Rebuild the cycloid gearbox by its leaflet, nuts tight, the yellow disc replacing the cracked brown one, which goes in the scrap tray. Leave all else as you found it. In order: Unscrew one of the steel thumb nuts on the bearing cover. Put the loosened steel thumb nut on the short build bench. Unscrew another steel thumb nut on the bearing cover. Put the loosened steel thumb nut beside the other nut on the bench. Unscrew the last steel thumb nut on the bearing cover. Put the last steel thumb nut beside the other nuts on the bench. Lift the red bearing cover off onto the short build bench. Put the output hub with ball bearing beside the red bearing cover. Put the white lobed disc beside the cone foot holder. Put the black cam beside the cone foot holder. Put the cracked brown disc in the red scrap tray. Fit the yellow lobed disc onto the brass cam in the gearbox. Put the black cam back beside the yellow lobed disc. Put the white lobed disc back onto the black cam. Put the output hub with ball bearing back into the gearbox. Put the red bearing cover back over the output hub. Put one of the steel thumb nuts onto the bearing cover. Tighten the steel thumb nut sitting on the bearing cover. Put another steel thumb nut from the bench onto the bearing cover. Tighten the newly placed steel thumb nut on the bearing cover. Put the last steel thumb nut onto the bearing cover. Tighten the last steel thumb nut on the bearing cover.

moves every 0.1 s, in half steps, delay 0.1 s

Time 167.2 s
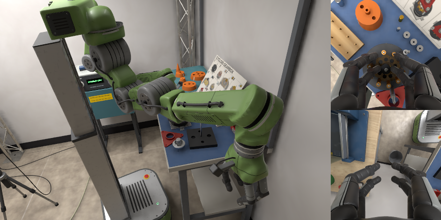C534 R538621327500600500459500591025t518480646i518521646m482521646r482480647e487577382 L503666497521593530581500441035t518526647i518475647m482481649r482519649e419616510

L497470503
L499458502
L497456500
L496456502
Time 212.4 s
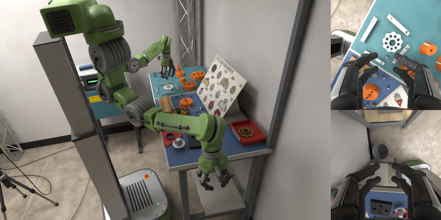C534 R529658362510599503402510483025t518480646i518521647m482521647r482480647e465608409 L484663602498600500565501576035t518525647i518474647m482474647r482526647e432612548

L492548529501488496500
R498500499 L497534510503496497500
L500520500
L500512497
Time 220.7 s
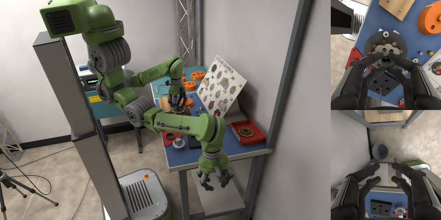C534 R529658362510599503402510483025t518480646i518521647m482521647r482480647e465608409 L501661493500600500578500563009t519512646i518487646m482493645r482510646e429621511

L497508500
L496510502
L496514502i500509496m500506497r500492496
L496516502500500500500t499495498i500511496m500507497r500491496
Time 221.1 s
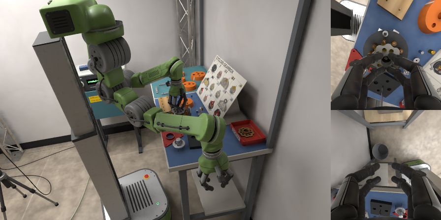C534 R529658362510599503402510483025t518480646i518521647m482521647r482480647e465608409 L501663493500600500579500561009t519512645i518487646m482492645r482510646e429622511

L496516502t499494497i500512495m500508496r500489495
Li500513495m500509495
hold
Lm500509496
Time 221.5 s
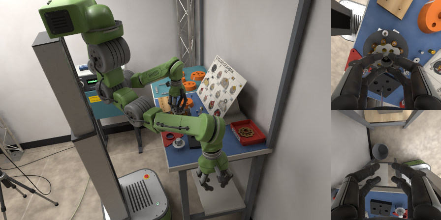C534 R529658362510599503402510483025t518480646i518521647m482521647r482480647e465608409 L501663493500600500579500561009t520512645i518487645m482493644r482510646e429622511

hold
L496512505
L496504505
L495496503
L496488502i500511497m500507497r500490496
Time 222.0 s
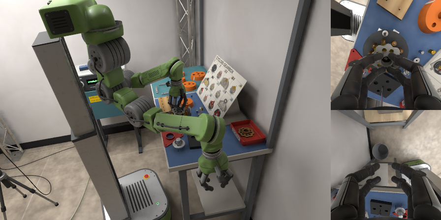C534 R529658362510599503402510483025t518480646i518521647m482521647r482480647e465608409 L501663493499600500579500561009t520512645i518487645m482493644r482510646e429622511

L499482502t499496499i500508497m500504498r500493497
hold
hold
L497498500
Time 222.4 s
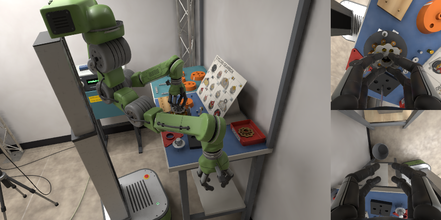C534 R529658362510599503402510483025t518480646i518521647m482521647r482480647e465608409 L501661493500600500579500561009t520512645i518487646m482493644r482510646e429621511

L497498500
hold
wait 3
L496498502
hold
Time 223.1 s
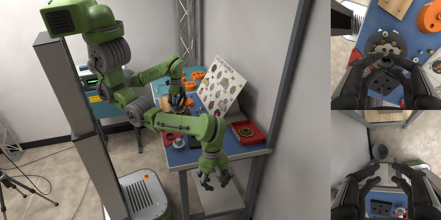C534 R529658362510599503402510483025t518480646i518521647m482521647r482480647e465608409 L500661493500600500579500561009t520512645i518487646m482493644r482510646e429621511

hold
L499502502500502500500
L499506502500504500500
L497510500500504500500
L497510500
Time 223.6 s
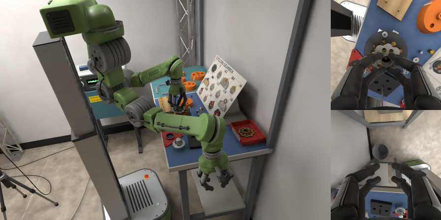C534 R529658362510599503402510483025t518480646i518521647m482521647r482480647e465608409 L501661493500600500580500560009t520512645i518487646m482493644r482510646e429621511

L497508500
L497508500
L497510500
L497510503
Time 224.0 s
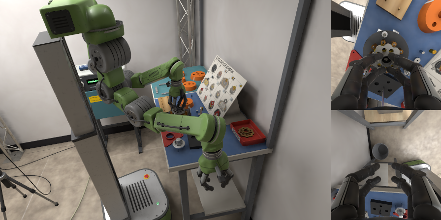C534 R529658362510599503402510483025t518480646i518521647m482521647r482480647e465608409 L501664493500600500580500559009t520512645i518487646m482493644r482510646e429622511

hold
L499500502
hold
L497498503501498498500
L496498502
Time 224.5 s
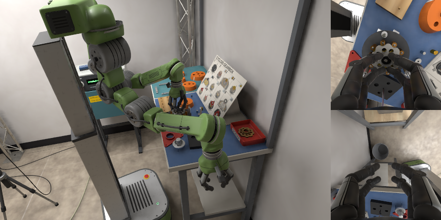C534 R529658362510599503402510483025t518480646i518521647m482521647r482480647e465608409 L501665493500600500580500559009t520512645i518487646m482493644r482510646e429623511

hold
L494500501t499495498i500510496m500506497r500492496
L496500499
hold
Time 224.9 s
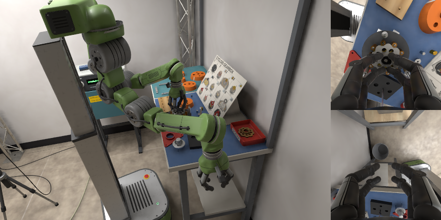C534 R529658362510599503402510483025t518480646i518521647m482521647r482480647e465608409 L500665493500600501580499560009t520512645i518487646m482493644r482510645e428623511

L500498500498502499500
L500498500498504499500
L502498501500504500500
hold
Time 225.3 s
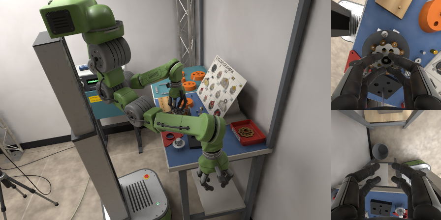C534 R529658362510599503402510483025t518480646i518521647m482521647r482480647e465608409 L501665493501600500581499559009t520512645i518487646m482493644r482510645e428623511

L499498504t499497498i500508497m500504498r500493497
Lt499496498i500510496m500506497r500492496
L497498503t499495498i500511496m500507497r500490496
L496498502500498500500t499494497i500513495m500509496r500489495
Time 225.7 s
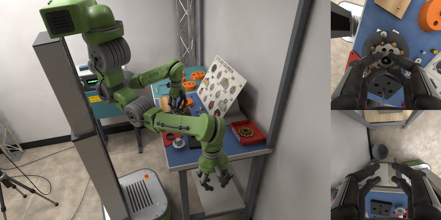C534 R529658362510599503402510483025t518480646i518521647m482521647r482480647e465608409 L501665493500600500581500558009t520512645i518486646m482493644r482509645e428623511

hold
L497500500
hold
hold
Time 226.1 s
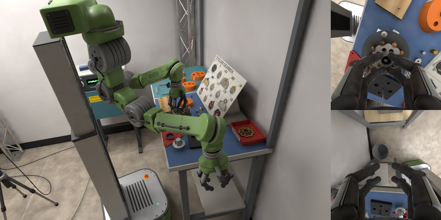C534 R529658362510599503402510483025t518480646i518521647m482521647r482480647e465608409 L501665493500600500581500559009t520512645i518487646m482493644r482510645e428623511

L497504500
L497508500
L497506500
hold
hold
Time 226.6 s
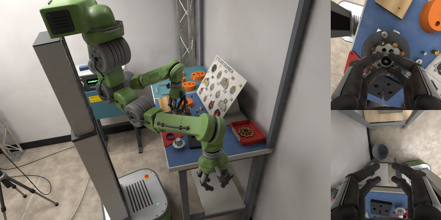C534 R529658362510599503402510483025t518480646i518521647m482521647r482480647e465608409 L500666493500600500581500559009t520512645i518487646m482493644r482510645e428624511

Lt499495498i500511495m500507497r500491496
L499500502t499500500i500504498m500499500r500499499
Lt499506501i500496500m500490502r500508501
Lt499509502i500493501m500487503r500511502
Lt499510502i500492501m500487502r500512502
Lt499507501i500495501m500493501r500506501
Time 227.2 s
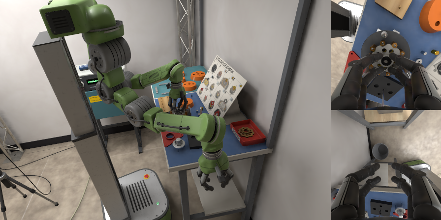C534 R529658362510599503402510483025t518480646i518521647m482521647r482480647e465608409 L500666493500600500581500559016t519516646i518484646m482486646r482515646e428624511

Lt500502500r500502500
Lt500499500
hold
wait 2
L497482500t500502500i500497500m500497500r500503500
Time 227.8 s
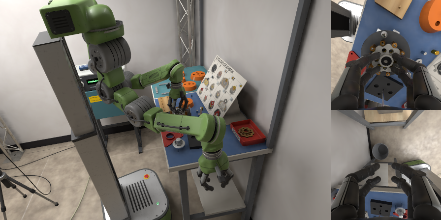C534 R529658362510599503402510483025t518480646i518521647m482521647r482480647e465608409 L501666493500600500581500559025t518521647i518479647m482479647r482521647e428624511

L497466500t500505500i500495500m500495500r500505500
L497454500500498500500
L497452495500494500500
L498460470500478500500
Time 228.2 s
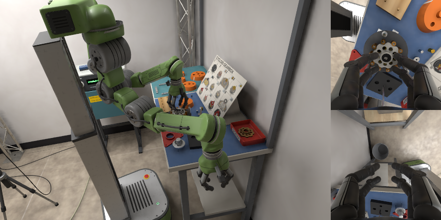C534 R529658362510599503402510483025t518480646i518521647m482521647r482480647e465608409 L500659493500600500580500560034t518525647i518475647m482475647r482525647e429619511

L499474443500458500500
L501484416500436500500
L502490399500422500500
L502496389500416500500
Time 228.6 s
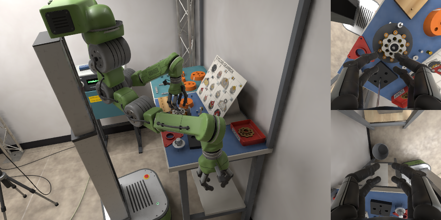C534 R529658362510599502402510483025t518480646i518521647m482521647r482480647e465608409 L501654482500600501560499580035t518526647i518475647m482475647r482525647e433618507

L500500388497414500500
L498506388497414500500
L500512392498416499500
L499522402498424499500
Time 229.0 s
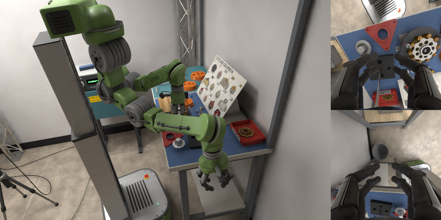C534 R529658362510599502402510483025t518480646i518521647m482521647r482480647e465608409 L502655455499600501494499600035t518526647i518475647m482474647r482526647e442620492

L500530420497438497500
L499532453497462497500
L497530482497484497500
L496522499
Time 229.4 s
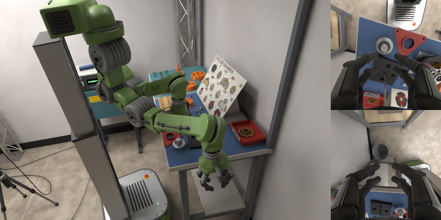C534 R529658362510599503402510483025t518480646i518521647m482521647r482480647e465608409 L502662441499600501457499590035t518526647i518475647m482474647r482526647e444622486

L497512503
hold
hold
L497498500
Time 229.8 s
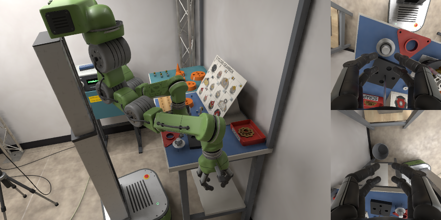C534 R529658362510599503402510483025t518480646i518521647m482521647r482480647e465608409 L502664441500600500456500590035t518526647i518475647m482474647r482526647e444623486

hold
L496500502
L497512500
L497526500
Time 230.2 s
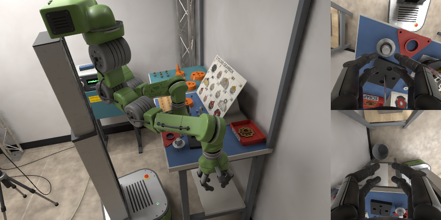C534 R529658362510599503402510483025t518480646i518521647m482521647r482480647e465608409 L502664441500600500456500590035t518526647i518475647m482474647r482526647e443623487

L497538500
L497542500
L497538500
L497526500
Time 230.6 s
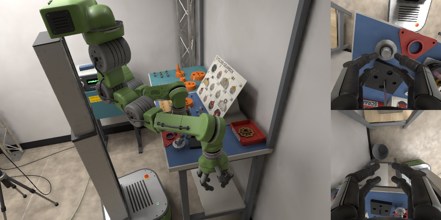C534 R529658362510599503402510483025t518480646i518521647m482521647r482480647e465608409 L502672440500600500456500590035t518526647i518475647m482474647r482526647e442624487

hold
L496502502
hold
hold
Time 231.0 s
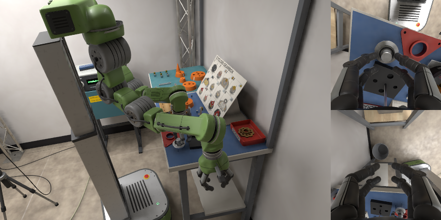C534 R529658362510599503402510483025t518480646i518521647m482521647r482480647e465608409 L502675440500600500456500590035t518526647i518475647m482474647r482526647e442625488

Lt500497500i500503500m500503500r500496500
Lt500491500i500509500m500509500r500491500
Lt500498499i500502499m500503499r500497499
Lt500493498i500509497m500510497r500491497
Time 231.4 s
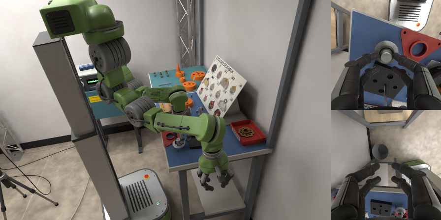C534 R529658362510599503402510483025t518480646i518521647m482521647r482480647e465608409 L502675440500600500456500590025t518520647i518479647m482479647r482521647e442625488

Lt500496500i500504500m500504500r500496500
Lt500497501i500503501
Lt500503500i500497501m500502501r500498501
Lt500496498i500506498m500504498r500495498
L499500502t500490496i500513495m500512495r500488495
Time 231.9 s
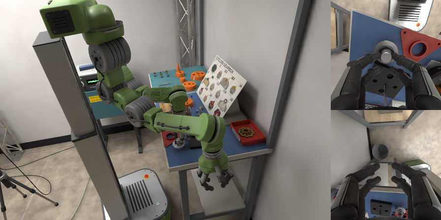C534 R529658362510599503402510483025t518480646i518521647m482521647r482480647e465608409 L502675440500600500456500590022t518519647i518481647m482484646r482516647e442625488

Lt500484495i500521492m500518492r500482492
Lm500514494r500486494
hold
hold
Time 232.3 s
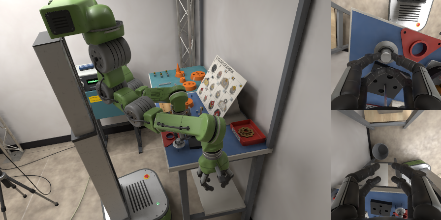C534 R529658362510599503402510483025t518480646i518521647m482521647r482480647e465608409 L502675440500600500456500590018t518517646i518483646m482494642r482506642e442625488

L497486500
L497470500i500520492
L499454502
L499444504500502500500
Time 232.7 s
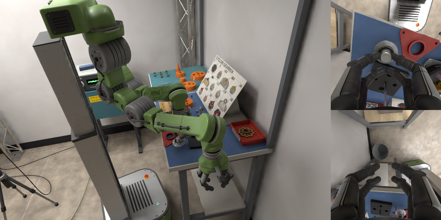C534 R529658362510599503402510483025t518480646i518521647m482521647r482480647e465608409 L502672440500600500456500590018t518517646i518483646m482494642r482506642e442625487

L497430513500510500500
L497418523500516500500
L499426533502524501500
L500440541502532501500
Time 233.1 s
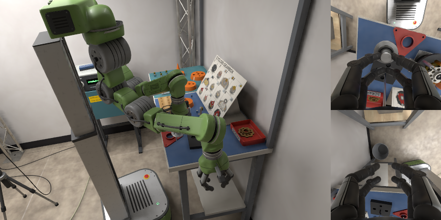C534 R529658362510599503402510483025t518480646i518521647m482521647r482480647e465608409 L502655445501600500467501594018t518517646i518483646m482494642r482506642e444621488

L500448548502536501500
L499450566502548501500
L498456586502564501500
L500468600502574501500
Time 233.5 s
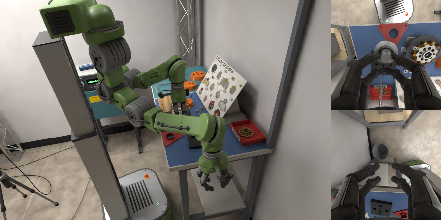C534 R529658362510599503402510483025t518480646i518521647m482521647r482480647e465608409 L502645458500600500502500600018t518517646i518483646m482494642r482506642e440611496

L501478604502578501500
L501488604502578501500
L500494602503576500500
L500502590503566500500
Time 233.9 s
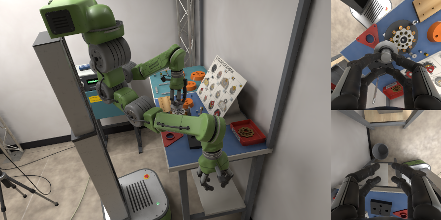C534 R529658362510599503402510483025t518480646i518521647m482521647r482480647e465608409 L503642480500600499555500584018t518517646i518483646m482494642r482506642e435606506

L499512571502554501500
L498526544502534501500
L498538522503516500500
L499540507501506498500
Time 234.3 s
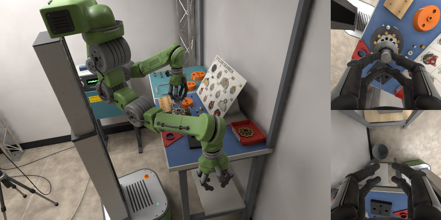C534 R529658362510599503402510483025t518480646i518521647m482521647r482480647e465608409 L503646490500600500575500566018t518517646i518483646m482494642r482506642e432606509

L499532502
L497520500
L496510502
L496504502
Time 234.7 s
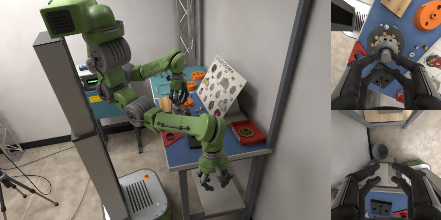C534 R529658362510599503402510483025t518480646i518521647m482521647r482480647e465608409 L503652490500600500576500565018t518517646i518483646m482494642r482506642e432611510

hold
hold
Le496460502
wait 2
L497502500
L499506502
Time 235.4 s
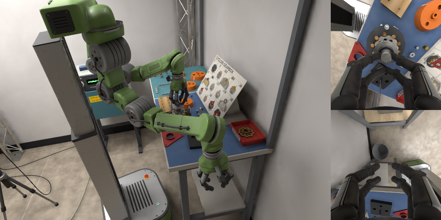C534 R529658362510599503402510483025t518480646i518521647m482521647r482480647e465608409 L503653490500600500576500565018t518517646i518483646m482494642r482506642e431611510

L499508502
L499508502
L497508500
L497508500500500500500
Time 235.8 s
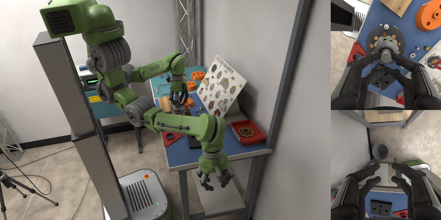C534 R529658362510599503402510483025t518480646i518521647m482521647r482480647e465608409 L503655490500600500576500565018t518517646i518483646m482494642r482506642e431612510

L497508500
L497508500
hold
hold
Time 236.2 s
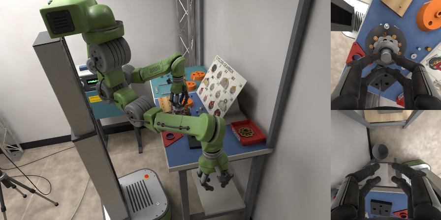C534 R529658362510599503402510483025t518480646i518521647m482521647r482480647e465608409 L503657490500600500576500565018t518517646i518483646m482494642r482506642e431614510

hold
L497504500
L497508500
L497510500
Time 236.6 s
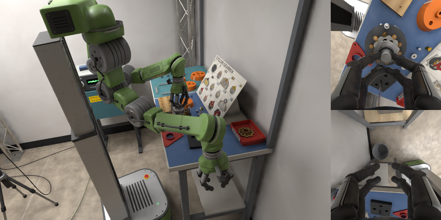C534 R529658362510599503402510483025t518480646i518521647m482521647r482480647e465608409 L503658490500600500576500565018t518517646i518483646m482494642r482506642e431614510

L497510503
L497510503
L497508500
L497504500
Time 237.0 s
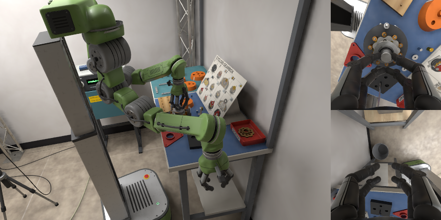C534 R529658362510599503402510483025t518480646i518521647m482521647r482480647e465608409 L503660490500600500576500565018t518517646i518483646m482494642r482506642e431616510

hold
hold
L497500500t500490496i500514495m500506497r500494497
Lt500497499i500504499m500502499r500498499
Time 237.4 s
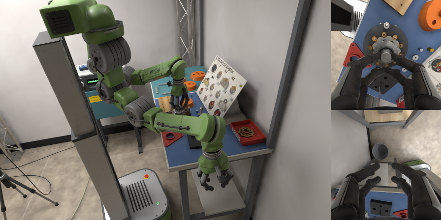C534 R529658362510599503402510483025t518480646i518521647m482521647r482480647e465608409 L503661490500600500576500565018t518517646i518483646m482494642r482506642e431616510

Lt500501500i500499500m500499500r500501500
Lt500501500i500499500m500499500r500501500
Lt500502500i500498500m500498500r500502500
Lt500502500i500498500m500498500r500502500
Lt500506500i500494500m500490502r500510502
Lt500506500i500494500m500487503r500514503
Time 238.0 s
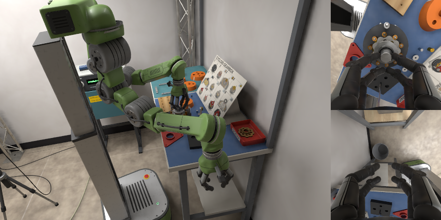C534 R529658362510599503402510483025t518480646i518521647m482521647r482480647e465608409 L503661490500600500576500565025t518520647i518479646m482491643r482509643e431616510

Lt500504500i500496500m500487503r500513503
Lm500491502r500509502
Lr500505501
Lm500497501r500503501
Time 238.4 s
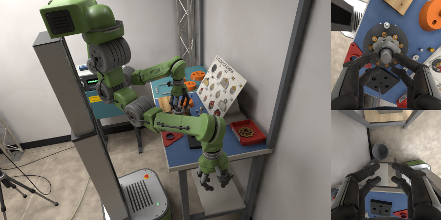C534 R529658362510599503402510483025t518480646i518521647m482521647r482480647e465608409 L503661490500600500576500565035t518525647i518475647m482477646r482523646e431616510

hold
hold
L496482502t500503500i500497500m500496500r500504500
L497466500t500508500i500492500m500492500r500508500
L492460494t500507500i500493500
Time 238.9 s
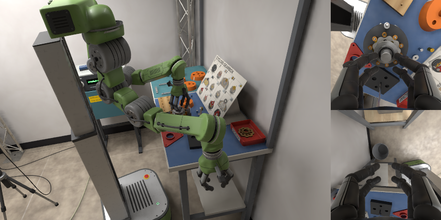C534 R529658362510599503402510483025t518480646i518521647m482521647r482480647e465608409 L503659490500600500576500565038t518527647i518473647m482474647r482526647e431614510

L487460482m500495500r500505500
L474472459
L460490435
L451504417
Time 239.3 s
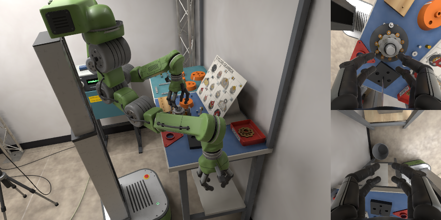C534 R529658362510600503402510483025t518480646i518521647m482521647r482480647e465608409 L500652484500600500576500565049t518533647i518467647m482468647r482532647e429612508

L448516412
L450536416
L455556425
L469570449
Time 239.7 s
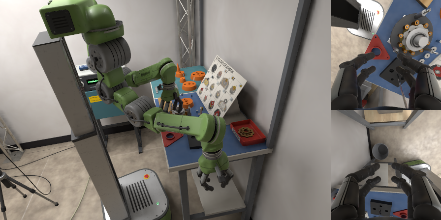C534 R529658362510599503402510483025t518480646i518521647m482521647r482480647e465608409 L489658465500600501576499565050t518533647i518467647m482467647r482533647e426617503

L480574471
L492558488
L497540497
L499522502
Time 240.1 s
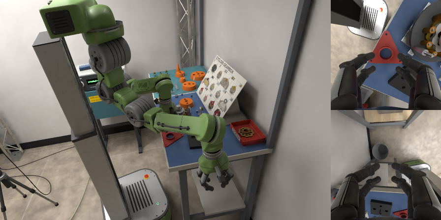C534 R529658362510599503402510483025t518480646i518521647m482521647r482480647e465608409 L486671459500600501576500565050t518533647i518467647m482467647r482533647e424623503

L499512502
hold
hold
hold
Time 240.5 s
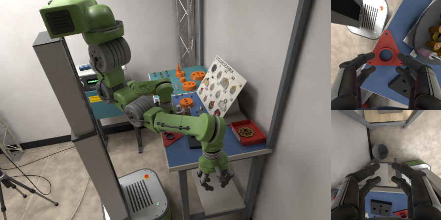C534 R529658362510599503402510483025t518480646i518521647m482521647r482480647e465608409 L486674459500600500576500565050t518533647i518467647m482467647r482533647e424624503

L496512502
L496528502500498500500
L497538500
L499542502
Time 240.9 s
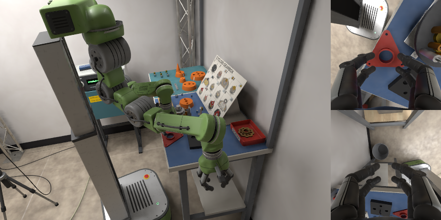C534 R529658362510599503402510483025t518480646i518521647m482521647r482480647e465608409 L486678459500600500575500566050t518533647i518467647m482467647r482533647e424626503

L496538502
L497526500
L497512500
hold
